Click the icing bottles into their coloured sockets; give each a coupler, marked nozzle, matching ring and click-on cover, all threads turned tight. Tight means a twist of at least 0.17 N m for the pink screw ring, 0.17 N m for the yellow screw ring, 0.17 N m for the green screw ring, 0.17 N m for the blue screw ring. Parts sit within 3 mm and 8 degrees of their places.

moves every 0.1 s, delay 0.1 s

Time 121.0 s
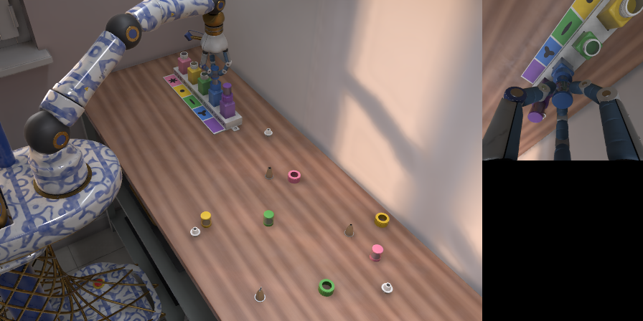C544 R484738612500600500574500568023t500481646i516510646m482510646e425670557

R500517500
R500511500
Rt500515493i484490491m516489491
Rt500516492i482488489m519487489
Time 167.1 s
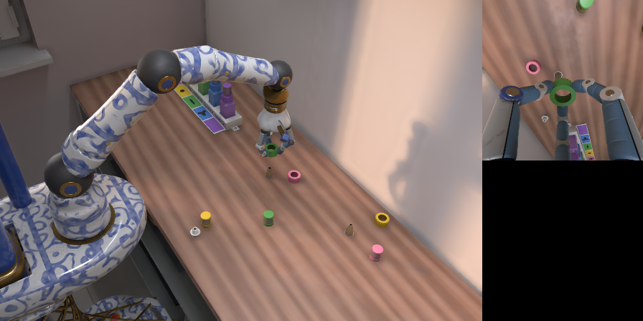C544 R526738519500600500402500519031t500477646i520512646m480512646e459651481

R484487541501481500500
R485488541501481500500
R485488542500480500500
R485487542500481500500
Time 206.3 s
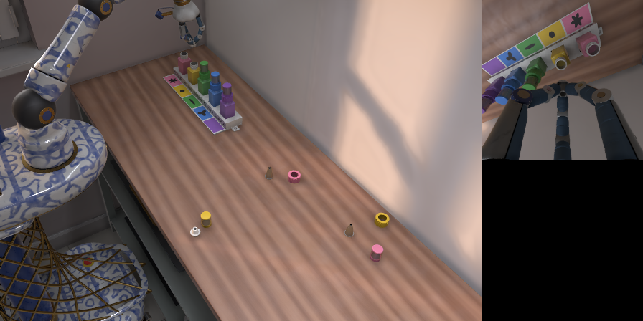C544 R463726646516599506540488591009t500488646i512506646m490506646e403660578

R500506500
R500515500
R499527500
R499534500
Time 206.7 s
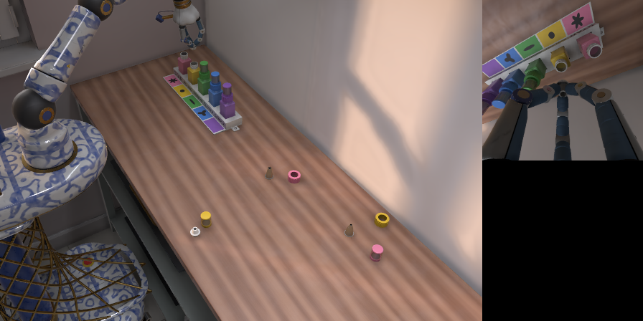C544 R463730646516599506540488591009t500488646i512506646m490506646e403660579

R499531500m513490491
R500523499
R500512499
R500504500
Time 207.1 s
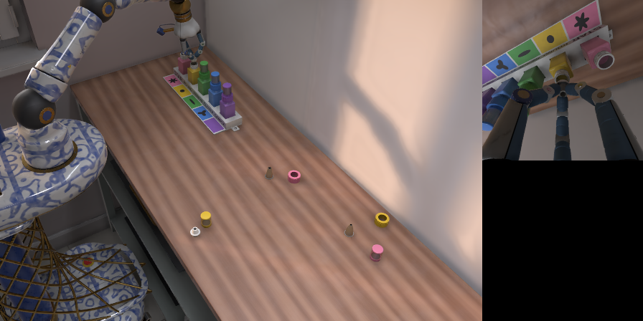C544 R463742646516599506540488591009t500488646i511507646m489506646e404662580

hold
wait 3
R500499499
R501499499
hold
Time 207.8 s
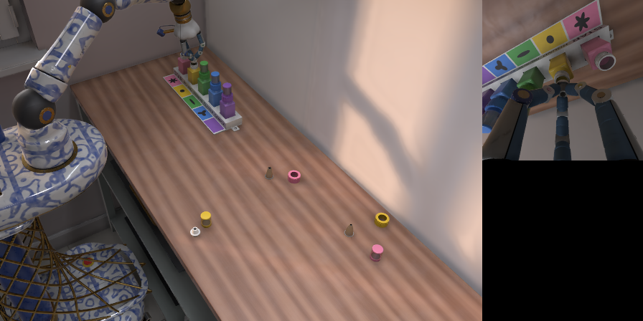C544 R463742646516599506540488591009t500488646i511507646m489506646e404663580

Ri485492491m514492491
hold
hold
R500504500499500502500
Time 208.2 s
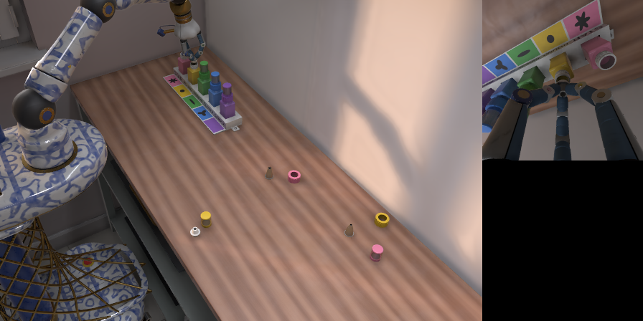C544 R463742646516599506540488591009t500488646i511506646m489506646e404663580

R501507500498500505500
R501508501
R501507500
R500505500
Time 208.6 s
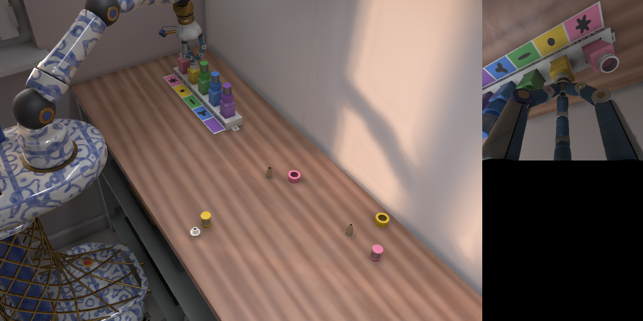C544 R463744646512599504540491591009t500488646i511506646m489506646e406666581

R500505500
R500504500
hold
hold
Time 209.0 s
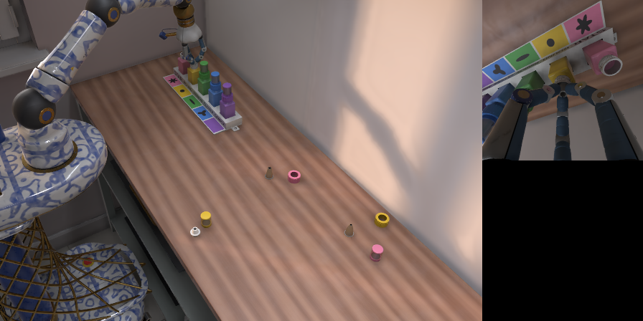C544 R463746646512599505540491591009t500488646i511507646m489506646e406667581

hold
Rt500509495i489494494m510493494
R500499500t500503498i496498498m504498498
Rt500499500i501500500m499500500
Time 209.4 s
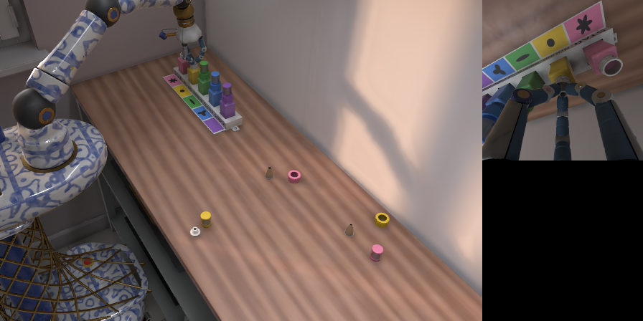C544 R463746646512599505540491591009t500488646i511507646m489506646e406667581

Rt500499500i501501500m499501500
Rt500498500i501501500m499501500
Rt500498500i502501500m498501500
Rt500496500i503502500m497502500
Rt500497500
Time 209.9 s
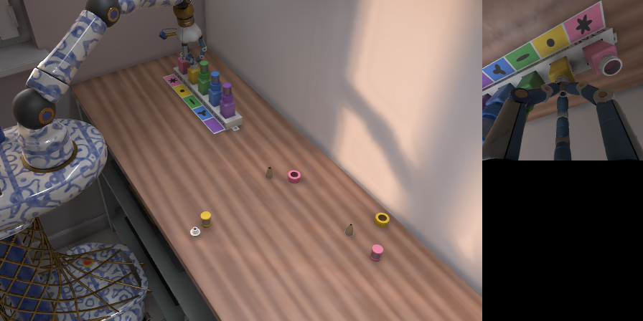C544 R463746646512599505540491591015t500485646i514508646m487508646e406667581

R500499499t500497500m497501500
R501490499m498501500
R502479497499500501500t500498500i502501500m498501500
R508469490t500493500i506503500m494503500
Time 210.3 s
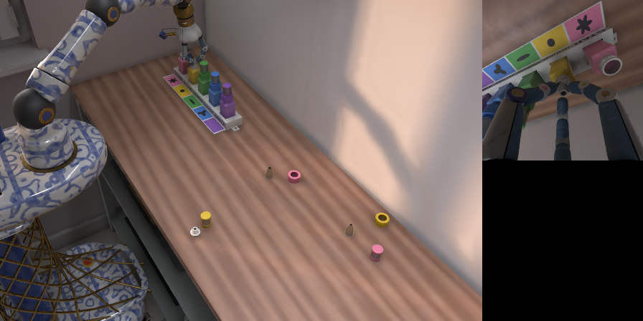C544 R463745646512599505540491591021t500482646i516509646m484509646e406666581

R516463480499499501500
R524466470500499502500
R530476463499499502500
R533486459499499501500m499501500
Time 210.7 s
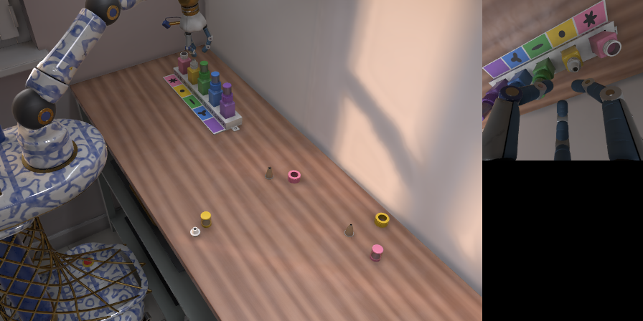C544 R469731638510599504540493592033t500475646i521512646m479512646e409662576

R534491458499499501500
R533495457499499502500
R534499457
R534501457500499501500
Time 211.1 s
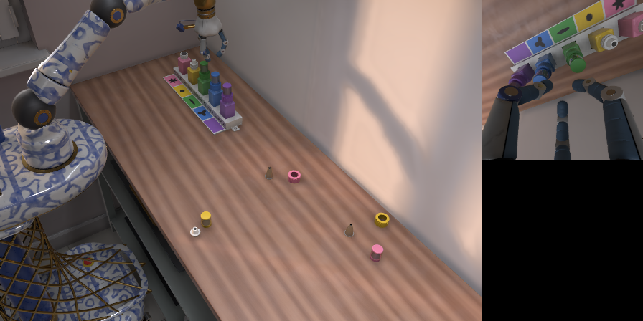C544 R482727620507600503538495592035t500475646i522512646m478513646e415660567

R534502457500499501500
R534503457499499501500
R534505457499499501500
R534508457499499501500
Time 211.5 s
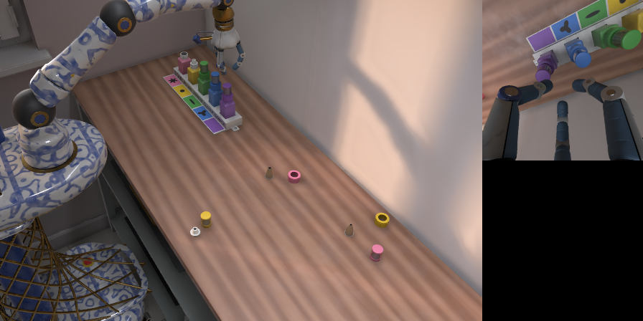C544 R496728601505600502537496593035t500475646i522512646m478513646e423662559

R534511458499499501500
R531519461499499501500
R527526466499499501500
R519529476
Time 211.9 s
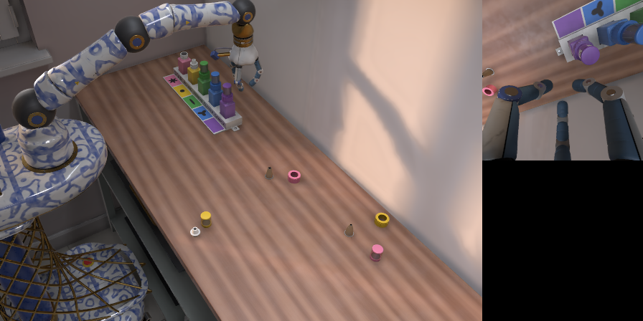C544 R509733584503600501536498593035t500475646i522512646m478513646e432671552

R510526488500500501500
R503516496
R501506499
hold
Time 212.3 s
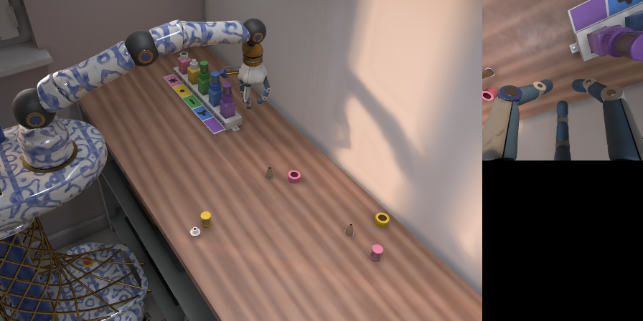C544 R515743577501600501535499594035t500475646i522512646m478513646e437679549

hold
hold
B500498500
B500493500
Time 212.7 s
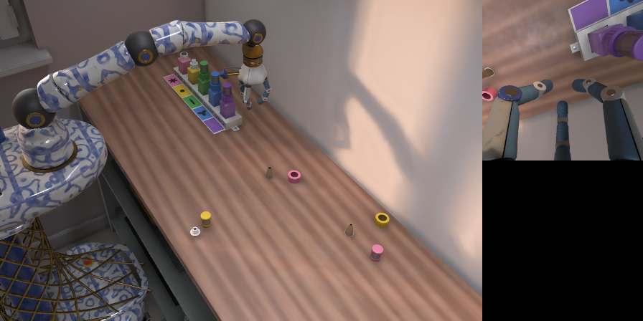C544 R515743577502600501535499594035t500475646i522512646m478513646e437679549

B500486500
B500479500
B500473500
B500467500
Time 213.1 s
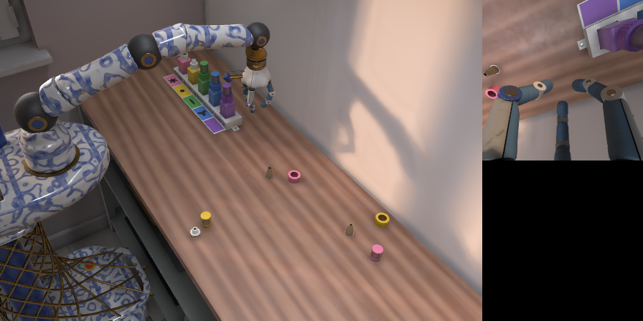C544 R518743571502600501535499594035t500475646i522512646m478513646e440679545

B501461500
B501456500
B500453500
B500448500
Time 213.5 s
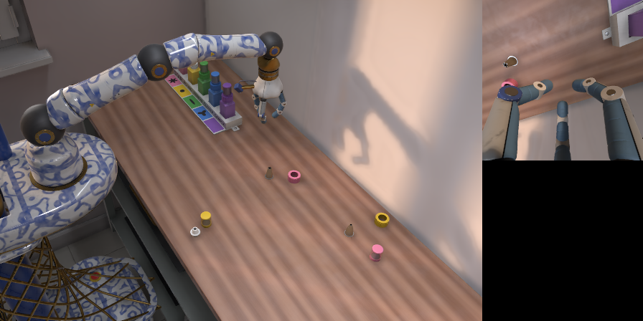C544 R528743555502600501535499594035t500475646i522512646m478513646e451679527

B500445499
B501441499
B501439500
B500438500
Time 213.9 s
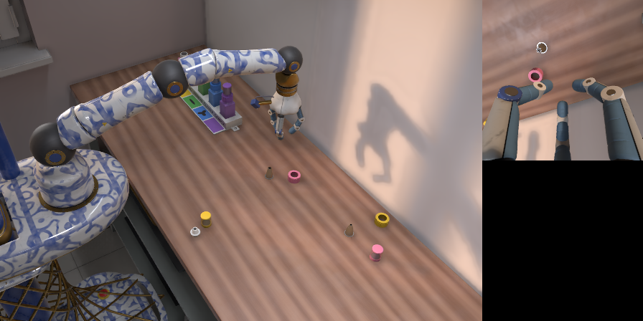C544 R541743534502600501535499594035t500475646i522512646m478513646e463679506

B500437500
B500437500
B501438500
B501438499
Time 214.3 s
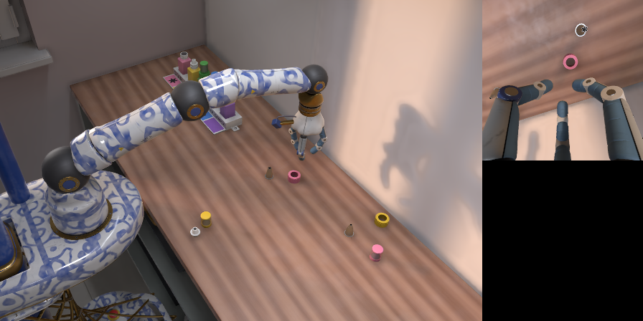C544 R553743514502600501535499593035t500475646i522512646m478513646e474679490

B501440500
B500443500
B500446500
B500449499
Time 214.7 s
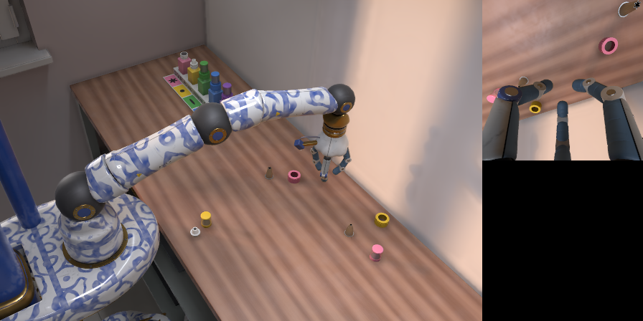C544 R566743493502600501536499593035t500475646i522512646m478513646e487679468

B500454500
B500459500
B500465500
B501469500
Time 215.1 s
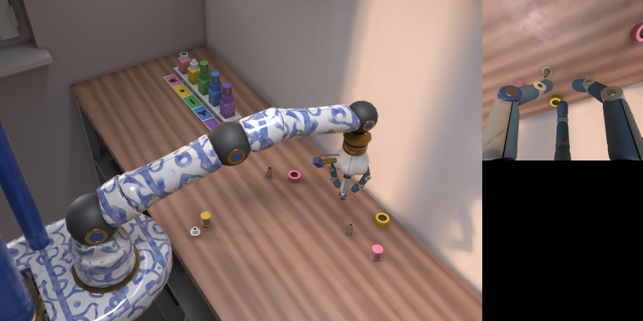C544 R576743477502600501536499593035t500475646i522512646m478513646e497679451

B501475500
B500482500
B500489500
B500495500
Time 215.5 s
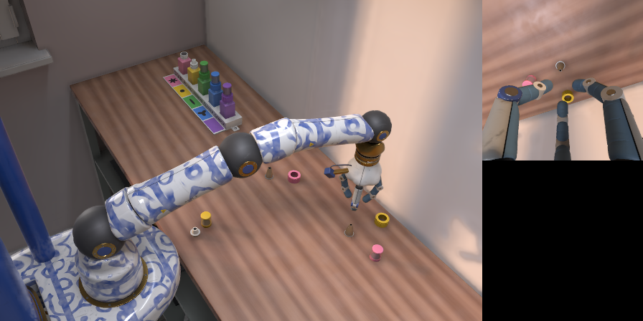C544 R581743468501600501536499593035t500475646i522512646m478513646e503679442

hold
hold
hold
hold
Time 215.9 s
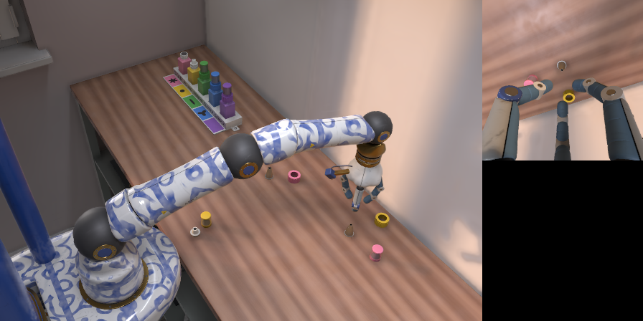C544 R581743468502600501536499593035t500475646i522512646m478513646e504679441

R500509500
R500520500
R501531500
R501536500
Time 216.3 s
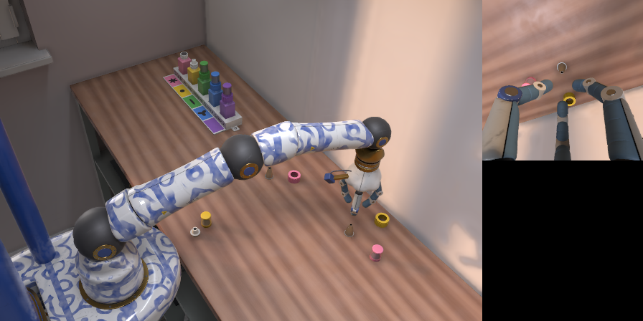C544 R581749468501600501536499593035t500475646i522512646m478513646e504679441

R501533500
R500524500500499500500
R500512500
hold
